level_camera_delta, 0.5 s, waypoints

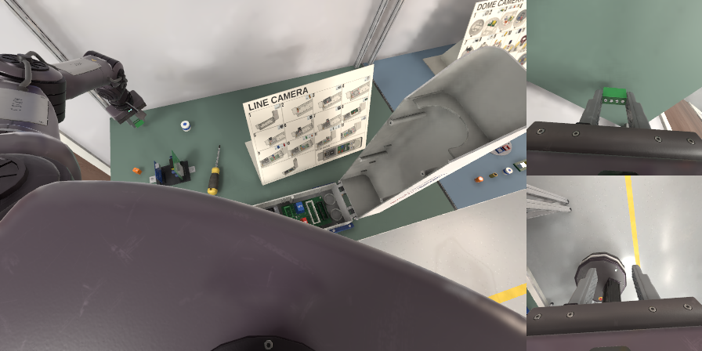R 526 553 -192, 0 100 -1, 18 -1 -98, 50. L -481 708 541, -16 98 14, -66 0 -75, 33. Base. Head 20 66. Camera 1608, 0 91 41, 100 0 0

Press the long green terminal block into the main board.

R500500500 L546340473500545499491 B500500500
